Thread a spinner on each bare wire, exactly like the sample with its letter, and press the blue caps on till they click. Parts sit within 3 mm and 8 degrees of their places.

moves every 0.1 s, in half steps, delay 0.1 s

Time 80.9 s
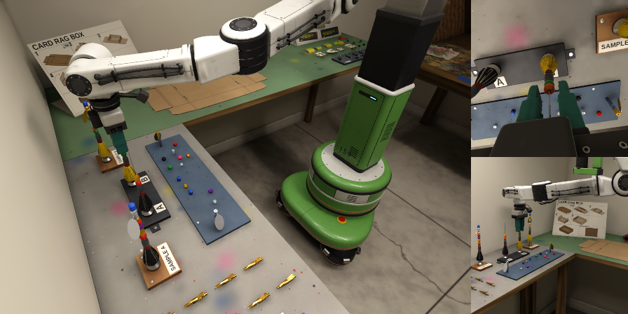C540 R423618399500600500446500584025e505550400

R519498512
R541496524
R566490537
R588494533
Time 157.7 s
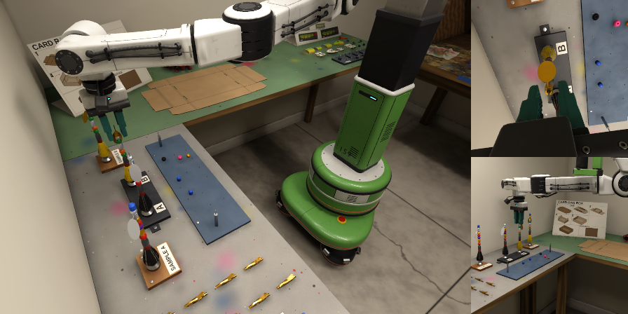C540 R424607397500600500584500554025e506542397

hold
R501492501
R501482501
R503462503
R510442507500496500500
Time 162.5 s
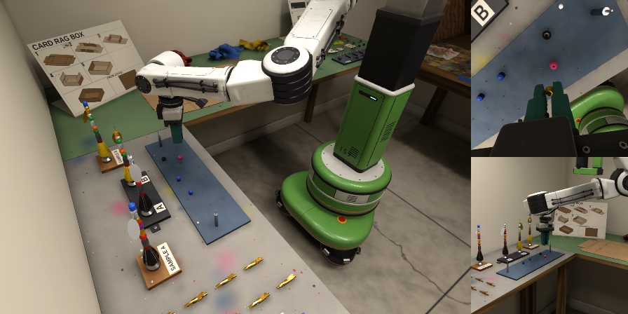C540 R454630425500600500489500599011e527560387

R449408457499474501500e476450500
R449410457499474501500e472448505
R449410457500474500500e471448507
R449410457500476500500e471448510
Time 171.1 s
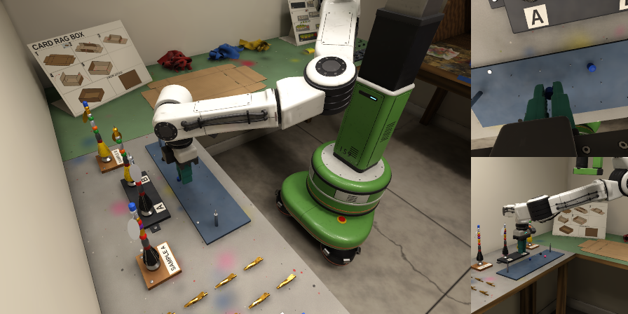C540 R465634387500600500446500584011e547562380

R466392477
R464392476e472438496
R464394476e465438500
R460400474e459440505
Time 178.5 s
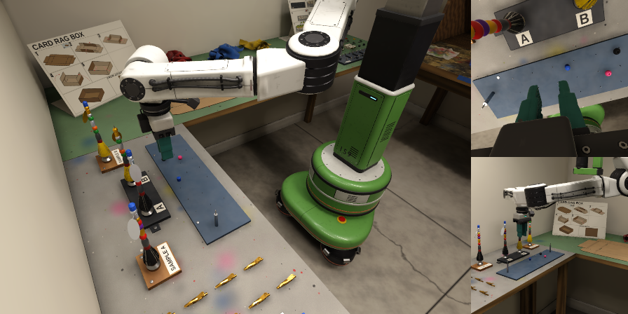C540 R455620393500600500457500590025e536552381

R510586543500510500500e499548514
R509582533500508500500e495544515
R508574523500506500500e497538514
R504556513500504500500e498530513
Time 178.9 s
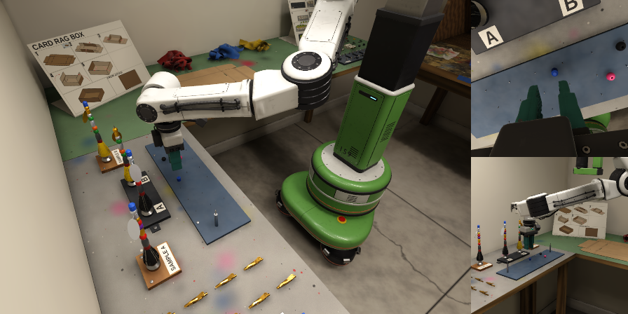C540 R457638402500600500463500593025e536562384

R503536506e500520508
R501518501500502500500e500508503
hold
hold
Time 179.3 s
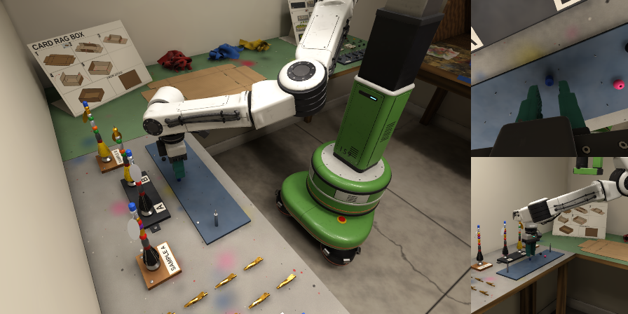C540 R458647404500600500465500594025e535567386

R500498500
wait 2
R500512500
R500526500
R500532500
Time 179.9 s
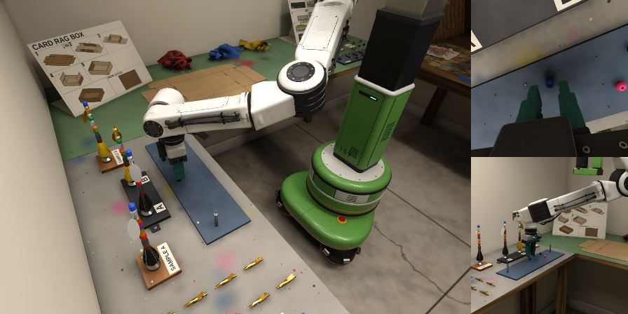C540 R458648403500600500465500594025e535567386

R500528500
R500516500
hold
R500500500
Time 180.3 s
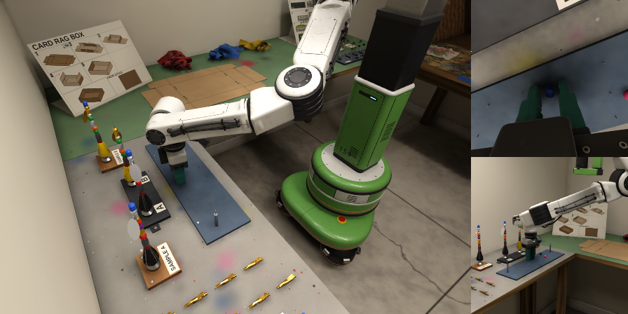C540 R458653403500600500465500594025e535570387

R500500500500500500475
hold
hold
hold
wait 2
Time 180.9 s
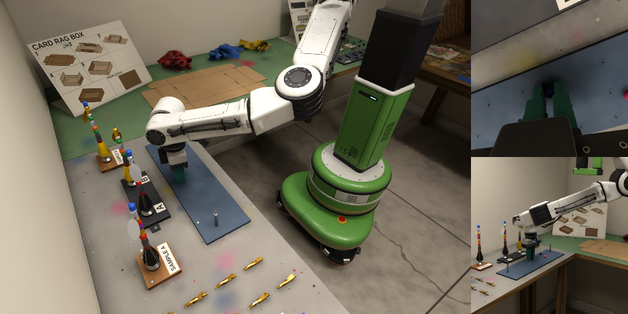C540 R458653403500600500465500594012e535570388

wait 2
R500498500
R500486500
R499470501
R496442501500496500500
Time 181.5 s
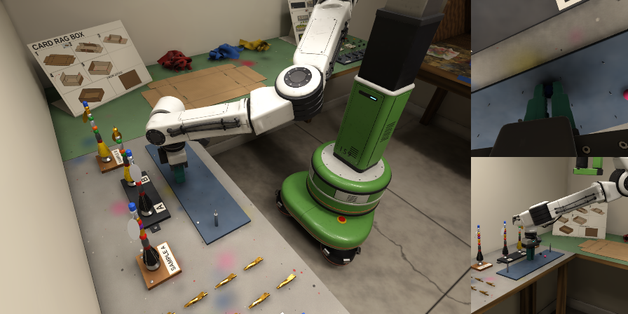C540 R458652403500600500465500594011e535570387

R487420501500494500500e495456486
R475402499500492500500e481444488
R462396500500490500500e470444495
R455394501500490500500e463448501
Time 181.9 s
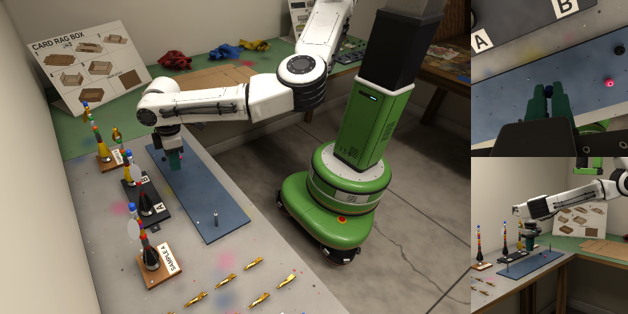C540 R455637403500600500461500592011e534562385

R453394500500490500500e460442504
R453394500500490500500
R453394500500490500500
R449398498500490500500
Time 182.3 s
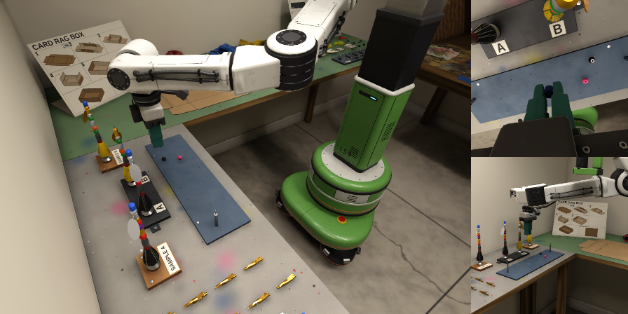C540 R445615403500600500455500589011e526550385

R442408493500490500500
R431430487500492500500e441452536
R427456483500494500500
R440478485499494501500
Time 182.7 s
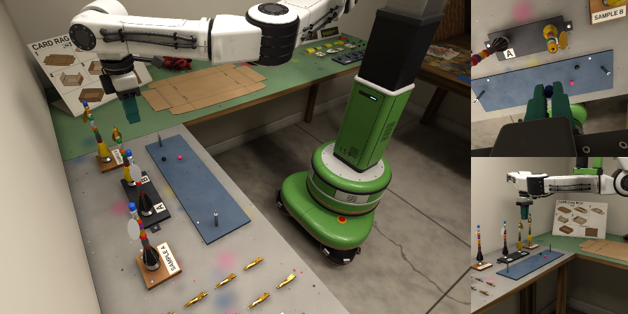C540 R433596402501600500449500586011e515540391

R458492490
R479500492499498501500
hold
hold
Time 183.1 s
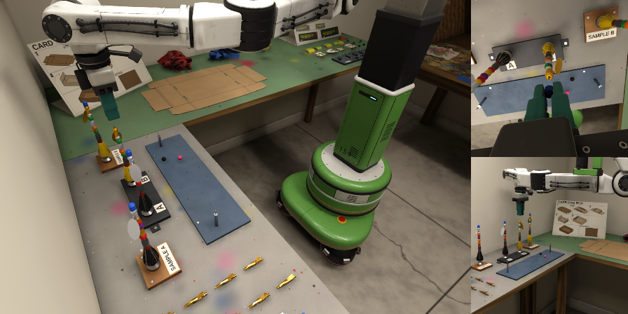C540 R424593399500600500446500584011e506537397

hold
R500510500
R500520500
R501524501
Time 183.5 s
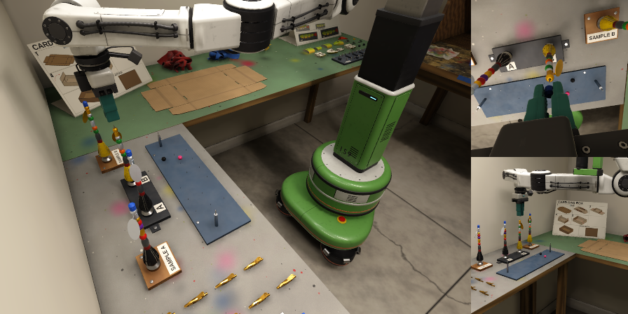C540 R424595399500600500446500584011e506538397

R501520501
R500516500
R500514500
hold
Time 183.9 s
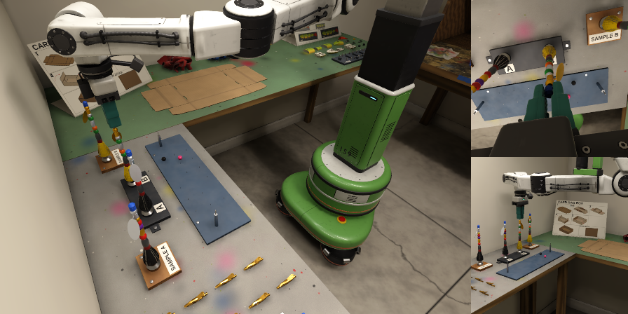C540 R424599399500600500446500584011e506540397

hold
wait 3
R500500500500500500510
hold
hold
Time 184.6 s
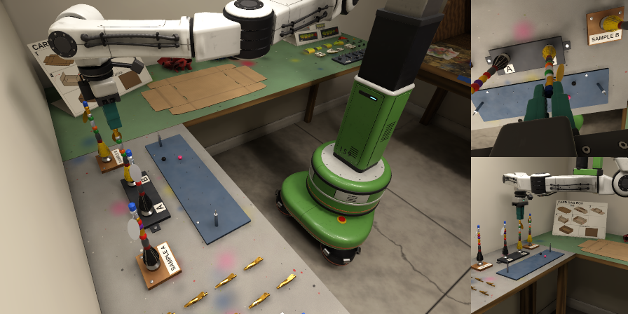C540 R424600399500600500446500584011e506541398

hold
hold
hold
R500494500
R500486500
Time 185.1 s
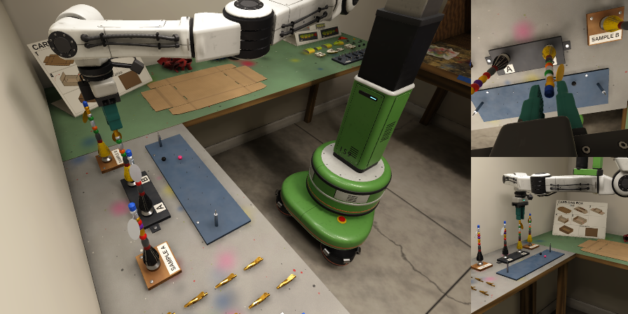C540 R424600399500600500446500584021e506541398

R497480500
R497480500
R497484500
hold
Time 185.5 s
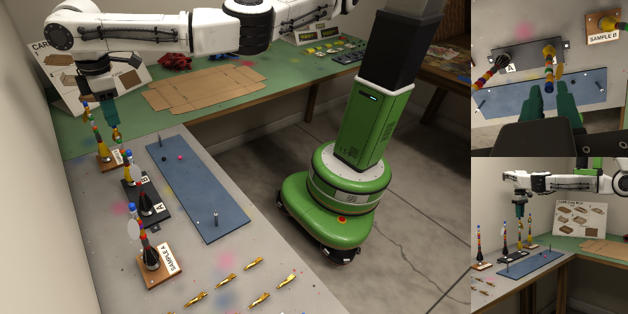C540 R423596399500600500446500584021e506539398

hold
hold
R500500500500500500479
hold
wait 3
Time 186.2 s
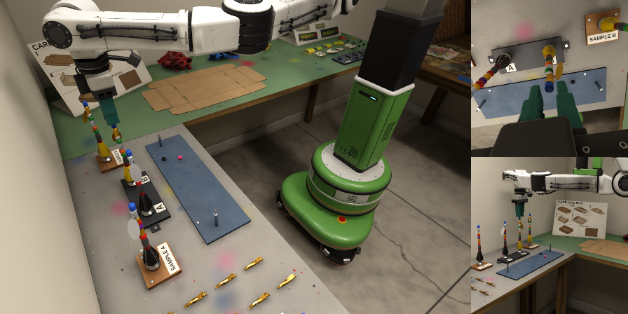C540 R423596399500600500446500584017e505539398

hold
hold
hold
R500502500
R500506500
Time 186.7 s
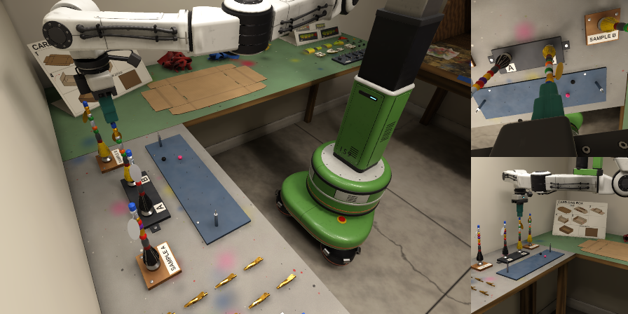C540 R423596399500600500446500584000e505539398

R500508500
hold
R501502501
hold
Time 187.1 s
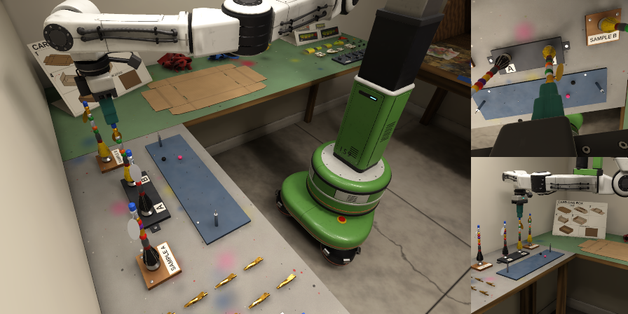C540 R423597399500600500446500584000e505539398

hold
R500508500
R500512500
R500520500
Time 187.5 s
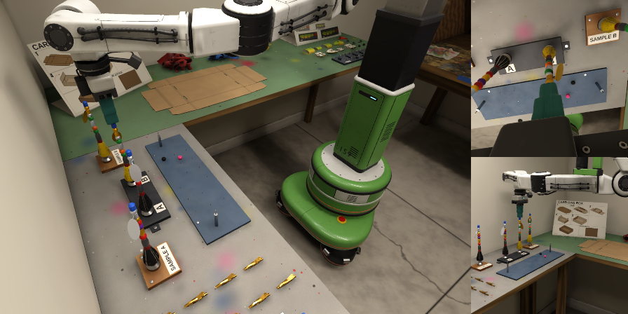C540 R423597399500600500446500584000e505539398

R501526499e503510500
R503532500e500510500
R501536499
hold
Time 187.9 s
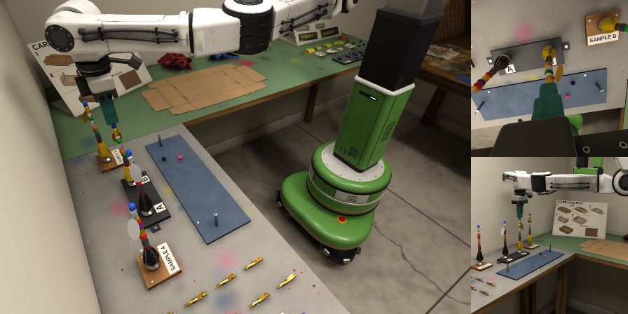C540 R423597399499600500446500584000e505539398

hold
R503522500
R504504502
R524480508
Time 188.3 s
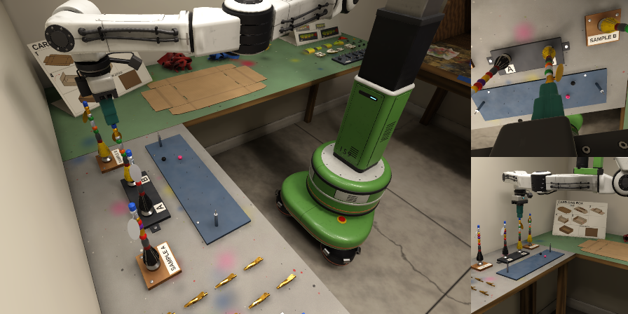C540 R423597399500600500446500584000e505539398

R549454515501500499540
R577442521501500501540e566474445
R594448528500500500540
R601456530500500500540
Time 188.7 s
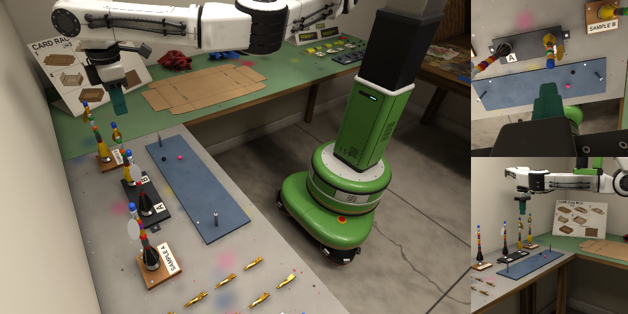C540 R432590402500600500446500584000e513536391

R594460528501500499540
R570472520501500499540
R545482513501500499540e532490484
R522490507501500499540
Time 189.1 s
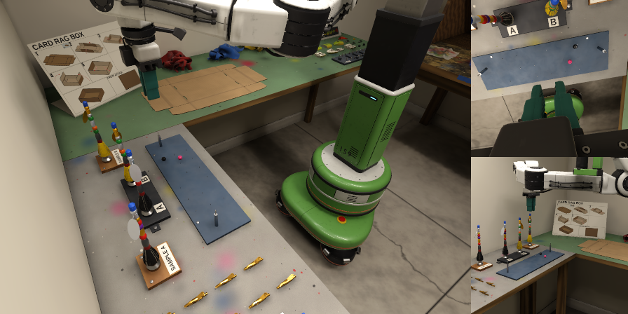C540 R450582407499600500446500584021e528534383

R508496503501500499540
R501500501500500500540
R500498500500500500532
R500498500
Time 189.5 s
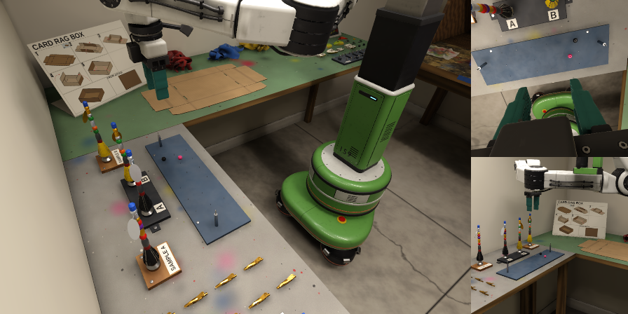C540 R453581408500600500446500584057e530533382

hold
hold
hold
R499500501
hold
